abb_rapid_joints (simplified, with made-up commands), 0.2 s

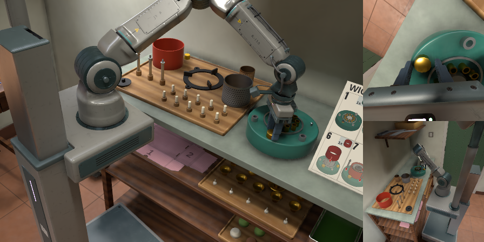R joints 15 53 -51 94 49 59 139, 431 -405 92, 0 3 -100, 66 75 2, 47. Torso joints 586. Base. Camera -450 -823 786, 59 55 -59, 71 -71 4
MoveAbsJ [14.7,53.4,-51.3,93.8,48.5,58.8,138.7], v10, fine, tool0;
g_MoveTo 47.2;
Set_torso [585.7];
Set_base [0.0,0.0,0.0];

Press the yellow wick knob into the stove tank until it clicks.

MoveAbsJ [14.6,53.3,-51.4,93.7,48.3,59.0,138.9], v10, fine, tool0;
